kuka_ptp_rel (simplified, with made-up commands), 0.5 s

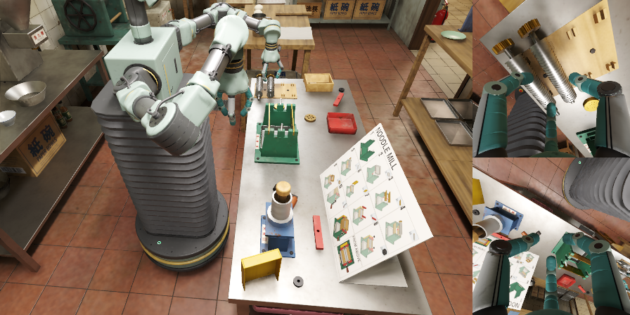R joints 112 55 -75 120 -119 145 104, 363 -267 341, 0 0 -100, 0 100 0, 44, tips 0 -30 147, 26 15 147, -26 15 147. L joints 90 67 -98 92 -120 98 -4, 477 448 90, 0 0 -100, 100 0 0, 66, tips 0 41 147, 35 -20 147, -36 -20 147. Torso joints 368. Base. Camera 448 -985 853, -8 72 -69, 100 9 -3

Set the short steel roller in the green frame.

R: GRIP(44.2)
L: PTP_REL {A1 -4.08, A2 -0.93, A3 0.05, A4 -1.31, A5 -0.09, A6 -4.50, A7 1.41}
L: GRIP(65.6)
